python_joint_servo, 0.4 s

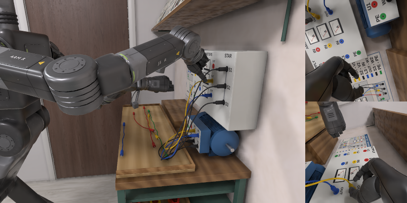R joints 79 29 -60 67 98 -47 -72, 678 -86 311, 65 20 -73, 2 96 28, 8, tips 16 31 123, 15 62 125, 7 45 64, -10 41 57, -22 41 51. L joints 38 12 -44 100 -34 -76 -13, 595 157 212, 55 77 -32, -83 54 -14, 11, tips 15 -28 124, 16 -65 126, 6 -43 74, -10 -40 66, -21 -39 60. Torso joints 368. Base. Camera 415 -754 418, 11 96 -28, 99 -11 -1
right.servo_j([1.372, 0.507, -1.052, 1.173, 1.709, -0.817, -1.254])
right.gripper.move(0.008)
right.move_thumb(0.016, 0.031, 0.123)
right.move_index(0.015, 0.062, 0.125)
right.move_middle(0.007, 0.045, 0.064)
right.move_ring(-0.010, 0.041, 0.057)
right.move_little(-0.022, 0.041, 0.051)
left.servo_j([0.655, 0.215, -0.760, 1.748, -0.594, -1.328, -0.231])
left.gripper.move(0.011)
left.move_thumb(0.015, -0.028, 0.124)
left.move_index(0.016, -0.065, 0.126)
left.move_middle(0.006, -0.043, 0.074)
left.move_ring(-0.010, -0.040, 0.066)
left.move_little(-0.021, -0.039, 0.060)
torso.move(0.368)
base.move(0.000, 0.000, 0.000)

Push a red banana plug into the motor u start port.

right.servo_j([1.328, 0.631, -1.126, 1.486, 1.504, -0.645, -0.676])
right.gripper.move(0.014)
right.move_thumb(0.015, 0.027, 0.124)
right.move_index(0.015, 0.067, 0.126)
right.move_middle(0.007, 0.044, 0.071)
right.move_ring(-0.010, 0.041, 0.062)
right.move_little(-0.022, 0.040, 0.057)
left.servo_j([0.519, 0.374, -0.611, 1.901, -0.501, -1.396, -0.170])
left.move_thumb(0.015, -0.029, 0.124)
left.move_index(0.015, -0.066, 0.126)
left.move_middle(0.006, -0.044, 0.074)
